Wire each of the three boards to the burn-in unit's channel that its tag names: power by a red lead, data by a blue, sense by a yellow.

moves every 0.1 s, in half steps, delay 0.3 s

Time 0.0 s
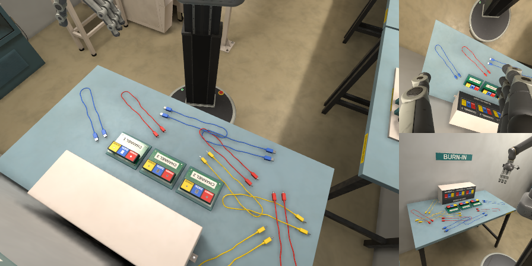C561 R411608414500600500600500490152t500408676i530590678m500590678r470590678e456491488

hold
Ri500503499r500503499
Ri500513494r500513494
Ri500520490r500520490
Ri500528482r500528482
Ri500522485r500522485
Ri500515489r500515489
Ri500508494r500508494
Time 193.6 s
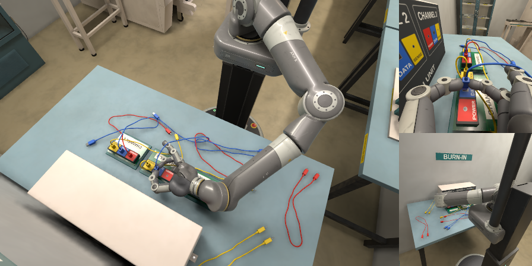C561 R460691321417535545547500588009t500483657i530594677m500515660r470594676e586624345

R533478501t500515492i500496501m500475485r500497502
R539488499t500511494i500494502m500480488r500493503e528500516
R537494499t500509496i500496502m500484492r500495502e523508514
R529498498i500501500r500499500e519500512
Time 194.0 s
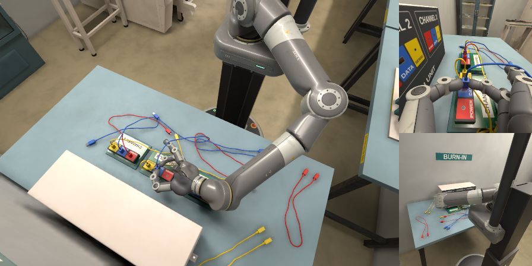C561 R463687321417535545547499588009t500483657i530594677m500516660r470595676e591622347

R519500500i500503499r500503499
R512500500
Ri500503499r500503499
R502500499
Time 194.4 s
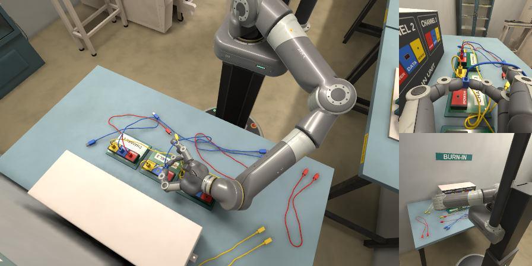C561 R471686321417534544547499588010t500483658i530591678m500516661r470590678e596622350

R500500500
hold
hold
hold
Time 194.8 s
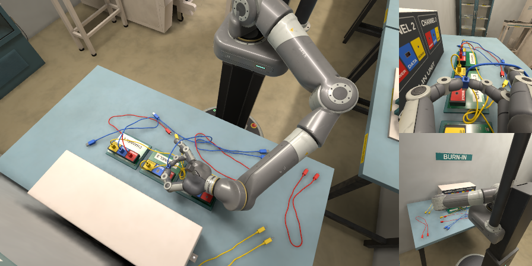C561 R472686321418534545547499588010t500483658i530594677m500516661r470593677e596622350

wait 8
R487502501
R472502501
R463504501
R462506502
R463508501499500498500e470498481
R471510502e473494483
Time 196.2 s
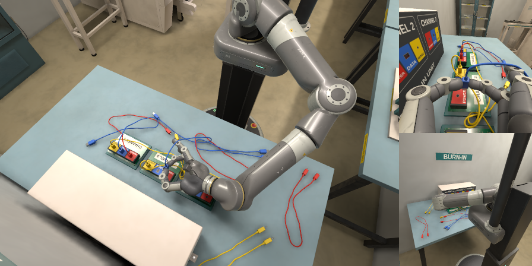C561 R468686321418534545548499588010t500483658i530594677m500516661r470593677e593623348

R481514500
R493516500
R498514501
R498512501
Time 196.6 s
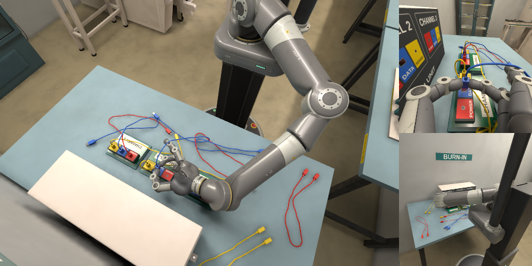C561 R460689321418535545548499588010t500483658i530594677m500516661r470593677e587623345

R500514500e492502495
R500514500e491498494
R500512500t500510494i500500499m500482490r500501499e496498498
Rt500512493m500479487
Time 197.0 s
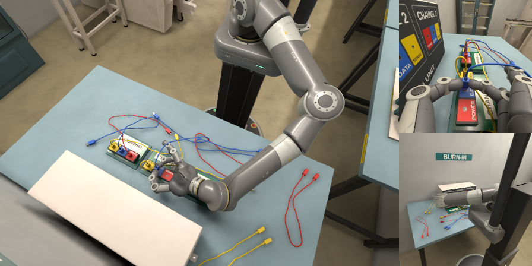C561 R460692321418535545548499588010t500483658i530594677m500516660r470593677e586625345

Rt500514492m500476485
Rt500516491m500473483
Rt500518489m500470479r500501500
R498510501t500519488m500468478
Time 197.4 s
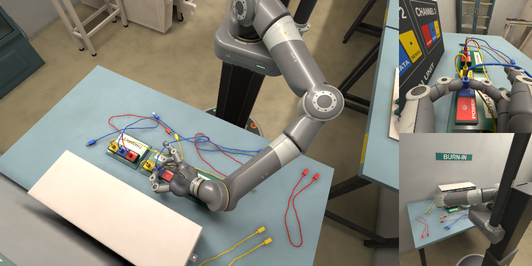C561 R460693321418535545548499588009t500483657i530594676m500516660r470594676e586624345

R497516502
R497520502
R497522502e490502495
R497524502e490502495
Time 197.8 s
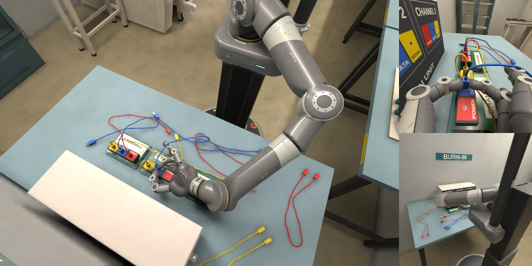C561 R460693321418535545548499588009t500483657i530594676m500516660r470595676e586625345

R498524504
hold
hold
R497520502
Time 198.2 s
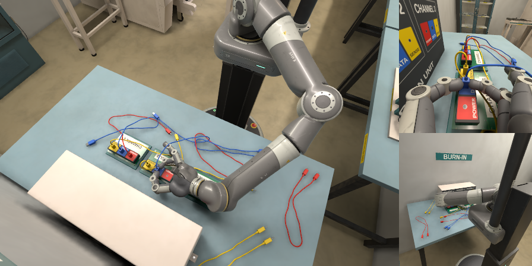C561 R460695321418535545548499588009t500483657i530594676m500516660r470595676e585624344

R495522503
hold
hold
R498510501
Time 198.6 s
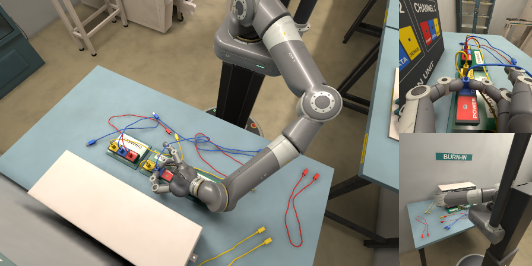C561 R460695321418535545548499588009t500483657i530594676m500516660r470595676e584624344

R498500501t500518489i500501500m500469479e505508504
R498498501t500513492i500508496m500476485r500508496
Rt500502498i500520489m500492495r500519490
Rt500494501i500523486m500504500r500522486
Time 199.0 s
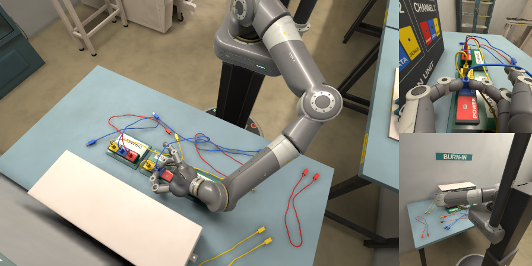C561 R460694321418536545548499588009t500483657i530594676m500516660r470595676e585624345

Rt500493501i500522485m500506500r500520486
Rt500493501i500519485m500507500r500512490
R500500500i500514488r500510491
Rt500498500i500510490m500502500r500509492
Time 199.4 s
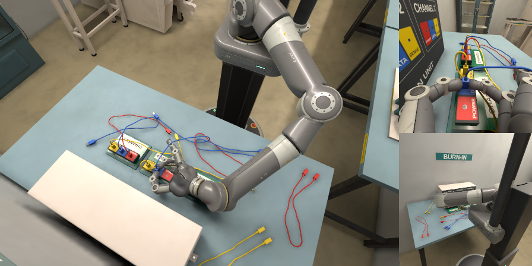C561 R460694321418535545548499588016t500480657i530616664m500518660r470615666e585625345

R503498498t500498500m500502500r500505496
R512490493i500503497m500501500r500503497
R523476488i500502498r500503497e515496505
R528458488i500501499e525492510
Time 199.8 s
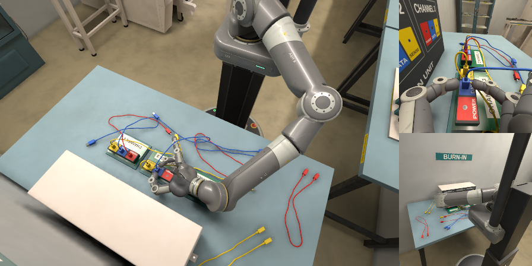C561 R460694321418535545548499588024t500475657i530628653m500523660r470622660e585625345

R523444488i500498502e527482509
R516442492i500498502
R508450498i500498502
R503464498i500498502
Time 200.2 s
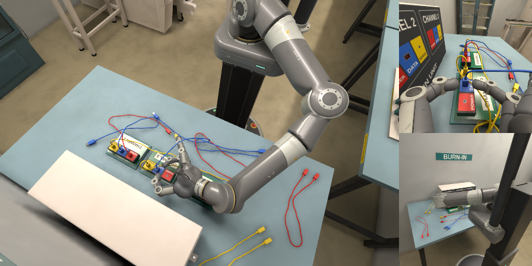C561 R465686318418535545547499588026t500474657i530629653m500524660r470624657e591622347

R502476499i500499502
hold
Ri500499501
hold
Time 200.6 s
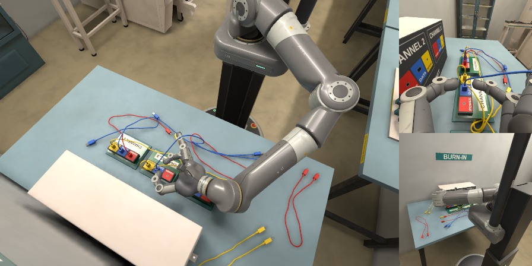C561 R467677317418535545547499588026t500474657i530626656m500524660r470625657e593617347

hold
Ri500503497
hold
R509498495499500498500t500501500i500502498m500498499
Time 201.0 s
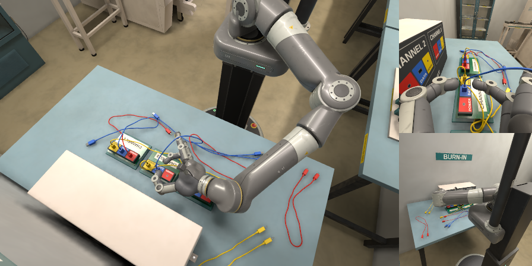C561 R467677318418535545548499588026t500474657i530622659m500524660r470625657e593617347

R525494483496500498500t500504499i500500499m500494498r500496504
R542490472492496491500t500501500i500502498m500498499r500500501
R553488463487492482500t500504498i500501499m500493497r500495504
R559486462481490476500t500500501i500503497m500502502r500501499
R560482461479490473500i500506495m500502502r500503497
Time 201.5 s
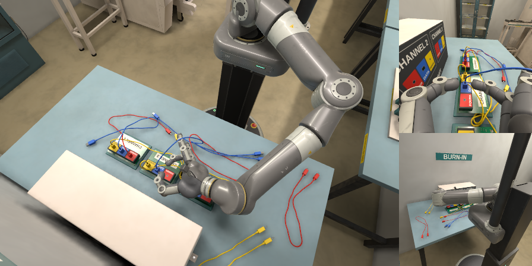C561 R472676314419539543546500589021t500476657i530619662m500520659r470623658e595614348

R561478463478490471500r500505496
R556474466476490472500i500511490r500505496
R556468468480492475500i500508492
R561458470487494482500e512422523
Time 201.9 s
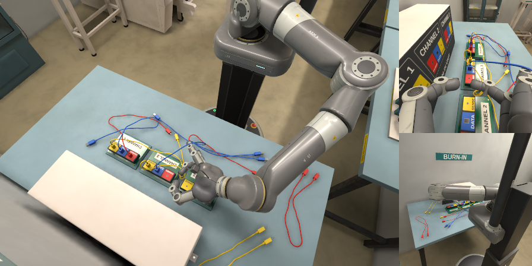C561 R485673305425560528540506592021t500477658i530621661m500521660r470622660e602596351

R556452473492496491500i500501499
R545450482i500498502
R531458490i500497503
R520470495
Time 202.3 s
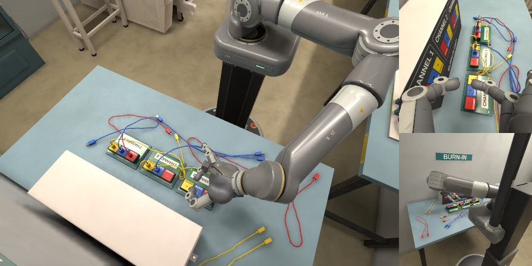C561 R498664298433572517536512593022t500476658i530628654m500522660r470623658e605579356

R511482498
hold
hold
hold
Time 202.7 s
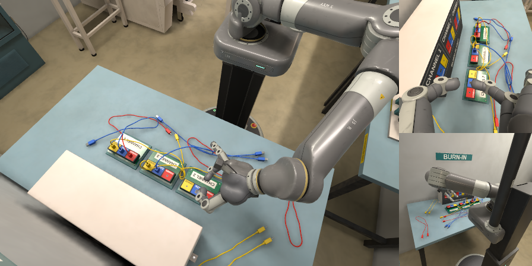C561 R504657297433573517536512593022t500476658i530625656m500522660r470623658e607575359

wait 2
R513498506498500492500
R529498513494502483500
R544512522491502470500
R560532529488502461500
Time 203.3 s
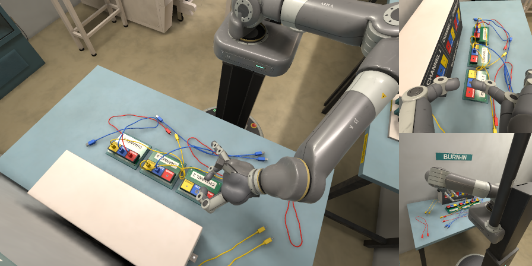C561 R504657297434573517536512592022t500476658i530625656m500522660r470623658e607574360

R572546533488502461500
R578552537489502467500
R581556537491502470500
R581558537493502469500
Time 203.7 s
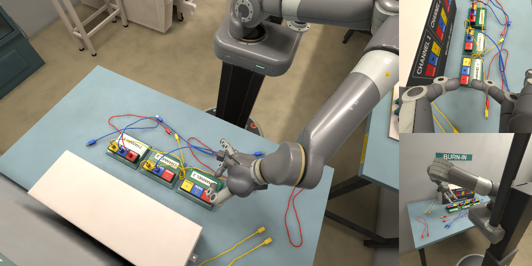C561 R516662302453588511540510591022t500476658i530625656m500522660r470623658e605559365

R577556538490504464500
R567552534489504460500
R552542527490502461500
R538532519491502466500
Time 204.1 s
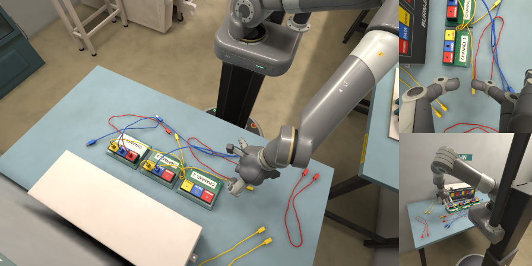C561 R534675310475597505543506590022t500476658i530625656m500522660r470623659e601549369

R523522512493502474500
R513514506497500483500
R505508504498500492500
hold
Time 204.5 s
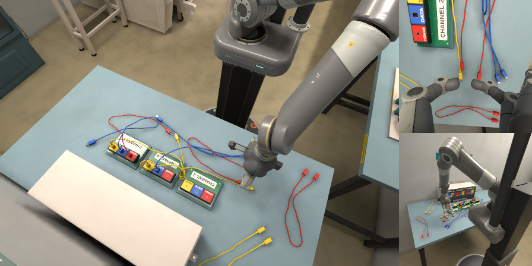C561 R546684315502600497547501588022t500476658i530625656m500522660r470623659e588541365

hold
hold
hold
R511494510500504496500
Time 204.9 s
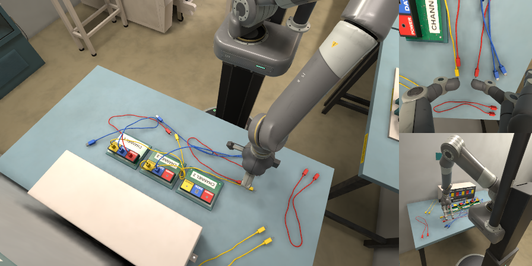C561 R547685316506600496547501588022t500476658i530625656m500522660r470623659e586540364

R523490523498508492500
R534506533
R537526534
R525534522
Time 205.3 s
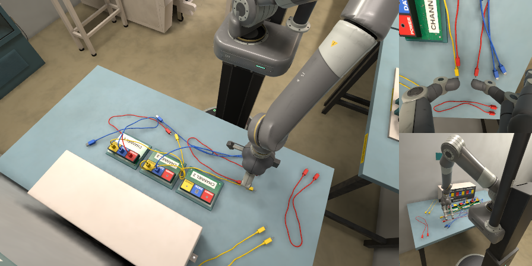C561 R550684318509600495549500587022t500476658i530625656m500522660r470623659e585538366

R508530509
R498516501
R499504498
hold
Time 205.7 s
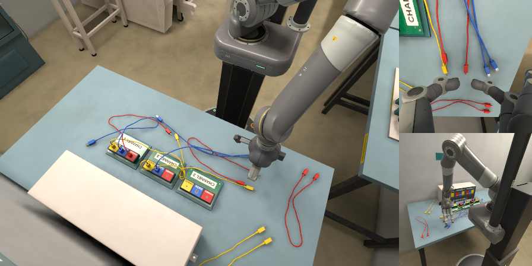C561 R555691323509599495550500587022t500476658i530625656m500522660r470623659e587539366

hold
hold
R501510502495500489500
R501522502491502477500
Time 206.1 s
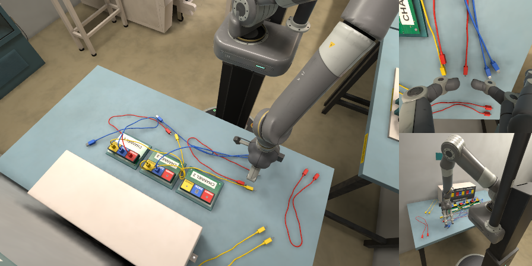C561 R555691323509599495550500587022t500476658i530625656m500522660r470623659e587540365

R498526501486502466500e429516449
R500526500484502458500e416532439
R500528500483502452500e395544431
R497530499481502450500
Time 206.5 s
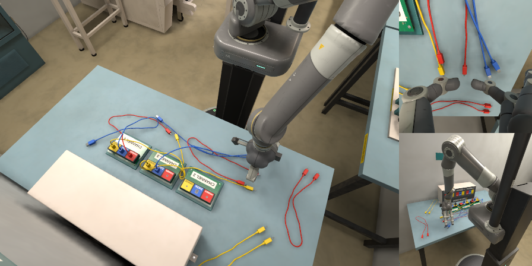C561 R556694323520597491550498586022t500476658i530625656m500522660r470623659e577541358

R496534498483502461500
R499536498491502477500
R503534501497500490500
R501526502498500497500t500502500m500498500
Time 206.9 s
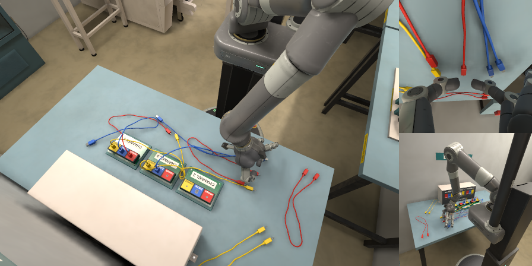C561 R556702323552582477550492586022t500476658i530625656m500522660r470623659e555553345

R498516501t500505500m500495500
hold
Rm500495500
Rt500503501m500495500
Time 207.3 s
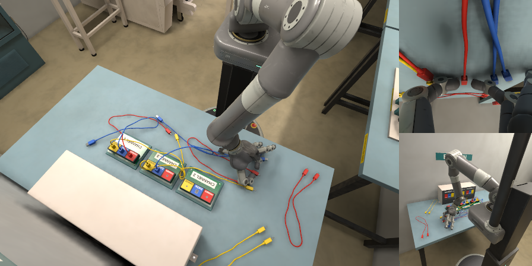C561 R557707322556579476550491586020t500477657i530626656m500521660r470623659e551559341

Rm500495500
Rt500499501m500499500
R501506502t500499500i500497503m500497498r500501499
Rt500500499i500493506m500495497r500497503
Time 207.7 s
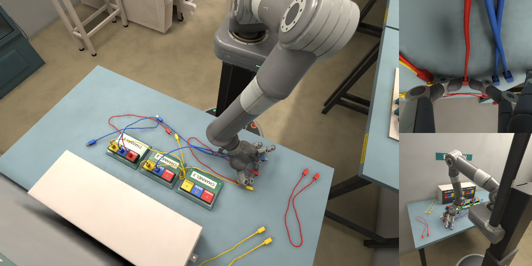C561 R557707322556579475550492586011t500481657i530626655m500515661r470623659e551559341

Rr500493506
Rt500502500i500493506m500495498r500492507
R500500500i500493506r500492506
R500494500i500493506
R500488500t500503499i500493506r500496503
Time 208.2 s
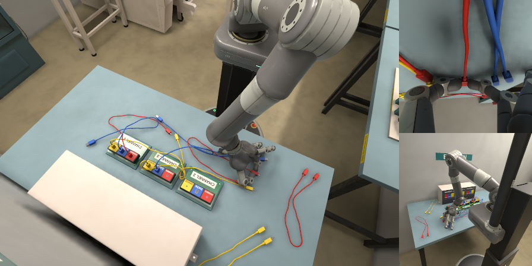C561 R557707322556579476550491586009t500481656i530625657m500513660r470618663e551559341

R500482500i500492506r500495503
R500482500t500502499i500492506m500497499
R500486500i500492506r500499500
R500492500t500502500i500492505r500500499
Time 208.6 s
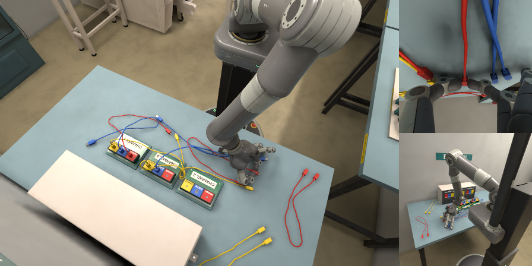C561 R557704323556579476550491586009t500481657i530618663m500513660r470611668e551557342

Ri500496503
hold
hold
R500484500t500503499i500501499m500496498r500502499
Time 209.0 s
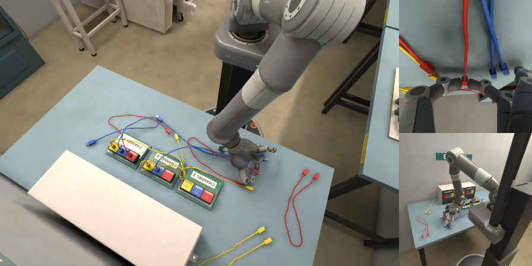C561 R557702322556579476550491586009t500481658i530609669m500514660r470608669e551555343

R497468499501500502500t500504498i500499500m500493497r500499501
R486454499505500509500t500505497i500497502m500491495r500495504e525454529
R473448498510498517500t500505497i500493504r500492505e541444541
R462458495517496532500t500507497i500492505m500490495r500492505e561446547
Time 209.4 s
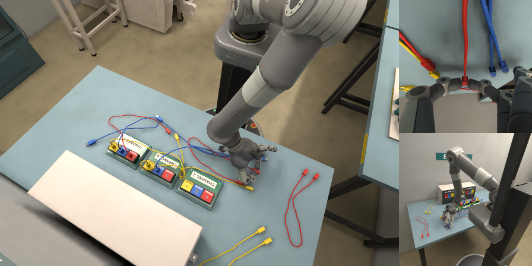C561 R557699322556580476550491586009t500481658i530609669m500514660r470609668e552551345

R452470494523496542500t500508496m500488493r500494503e583462548
R443476490525498545500t500509496i500494503m500486493r500495503e587482539
R436480487524498546500t500510495m500484491r500496502
R427484488522498543500t500510494m500482490r500496502
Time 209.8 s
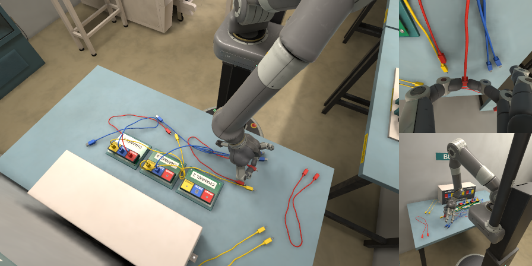C561 R548690322538592487550491586007t500482657i530602673m500513660r470601674e564541354

R421488490519498540500t500511494i500497501m500482489r500498501
R416490488517498536500i500497501r500498501
R414490489517498532500
R412490490516498530500
